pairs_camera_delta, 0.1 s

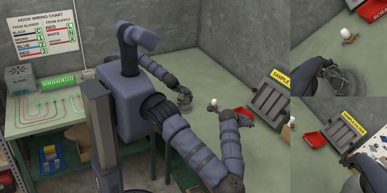R 431 162 1293, 18 73 67, 72 -55 41, 96, tips 15 -12 123, 21 106 124, 4 106 125, -13 107 122, -28 104 102. L 237 40 1684, 3 82 57, -86 32 -41, 61, tips 15 -11 124, 21 -88 125, 3 -86 125, -12 -79 122, -27 -82 109. Base. Camera 1911, -3 -82 -57

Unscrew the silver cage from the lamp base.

R: position x=+0 y=+0 z=+0 thumb thumb_x=+0 thumb_y=+0 thumb_z=+0 ring ring_x=+0 ring_y=+0 ring_z=+0 | L: position x=+1 y=+0 z=+0 rotation rx=+0.2 ry=-7.4 rz=-5.1 grip=-15 thumb thumb_x=+5 thumb_y=-48 thumb_z=-15 index index_x=-1 index_y=+30 index_z=-5 middle middle_x=+1 middle_y=+16 middle_z=-3 ring ring_x=+0 ring_y=+0 ring_z=+0 little little_x=+0 little_y=+0 little_z=+0 | base forward=+0 left=+0 turn_left=+0.0
